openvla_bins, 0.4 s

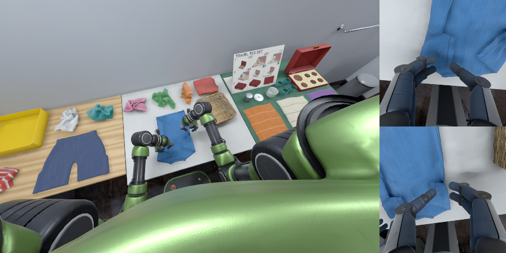R -2 18 860, 0 44 90, 99 -15 7, 24, tips 0 -21 146, 12 20 147, -12 20 146. L -156 138 813, 0 44 90, 96 -26 13, 24, tips 0 21 146, 12 -20 147, -12 -20 147. Base. Camera 1658, 0 -44 -90

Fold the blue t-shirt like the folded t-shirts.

117 84 156 129 125 122 48 128 128 128 128 128 128 128 128 128 162 111 138 128 141 155 49 128 128 128 128 128 128 128 128 128 128 128 128
